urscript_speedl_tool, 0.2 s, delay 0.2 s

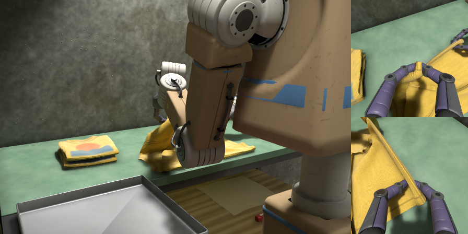R 132 356 1171, -69 70 -18, -15 11 98, 6, tips 0 -10 146, 0 12 147. L -37 269 1033, -13 74 66, 98 1 18, 2, tips 0 26 145, 0 8 143. Base. Camera 1175, 0 24 97, 100 -1 0

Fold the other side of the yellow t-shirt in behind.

speedl(in_tool([-0.001, 0.007, -0.001, 0.00, 0.00, 0.00]), a=5) # right
rq_move(255) # right
set_thumb([0.000, 0.012, 0.001]) # right
set_index([0.000, -0.016, 0.001]) # right
speedl(in_tool([0.000, 0.000, 0.000, 0.00, 0.00, 0.00]), a=5) # left
rq_move(255) # left
set_thumb([0.000, 0.000, 0.000]) # left
set_index([0.000, 0.000, 0.000]) # left
set_base([0.000, 0.000, 0.00])
